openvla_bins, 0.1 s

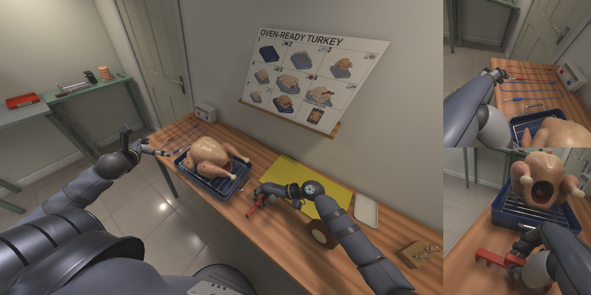R 166 243 652, -39 77 50, -69 -61 40, 8, tips 15 36 124, 23 60 125, 5 58 125, -10 40 63, -21 39 57. L -259 -1 617, 59 -1 81, 76 35 -55, 96, tips 16 37 106, 21 -130 107, 4 -130 108, -12 -131 104, -30 -123 86. Base. Camera 1532, 0 -70 -72

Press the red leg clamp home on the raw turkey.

128 121 121 128 128 128 0 128 128 128 128 128 128 128 128 128 128 128 128 128 129 127 128 128 128 128 128 128 255 128 128 128 128 128 128 128 128 128 128 128 128 128 128 128 128 128 128
